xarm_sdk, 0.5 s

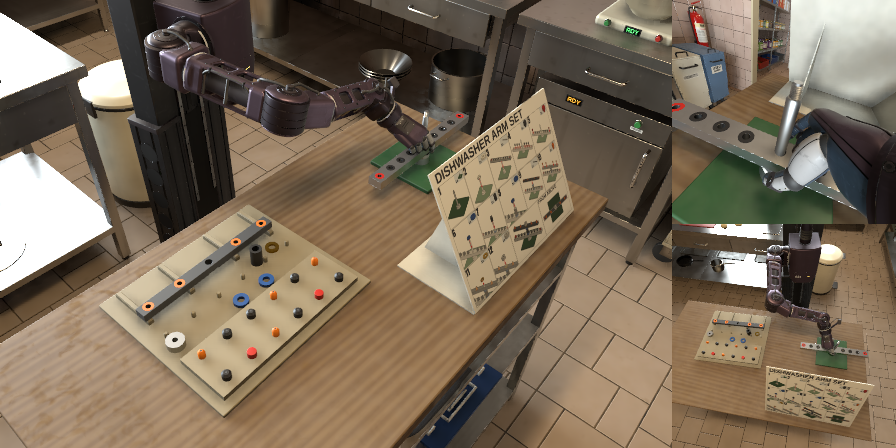R 553 152 58, 11 48 -87, 98 -17 2, 31, tips 12 9 105, 13 69 106, 5 36 61, -8 34 52, -18 33 47. Base. Camera 981 -1005 913, -37 64 -68, 86 51 1
arm.set_servo_cartesian([553.2, 152.1, 58.3, 178.5, -29.6, 80.7])
arm.set_gripper_position(324)
arm.move_thumb(12.4, 9.5, 104.6)
arm.move_index(12.8, 69.3, 105.6)
arm.move_middle(5.2, 36.3, 61.2)
arm.move_ring(-8.2, 33.6, 51.9)
arm.move_little(-18.2, 33.0, 46.7)
base.move(0.0, 0.0, 0.0)

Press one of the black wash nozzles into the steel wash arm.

arm.set_servo_cartesian([549.6, 135.2, 90.5, 178.4, -29.6, 80.7])
arm.set_gripper_position(325)
arm.move_thumb(12.5, 9.6, 104.6)
arm.move_index(12.9, 69.4, 105.6)
arm.move_middle(5.2, 36.3, 62.5)
arm.move_ring(-8.2, 33.6, 55.0)
arm.move_little(-18.3, 33.1, 48.1)
base.move(0.0, 0.1, 0.0)
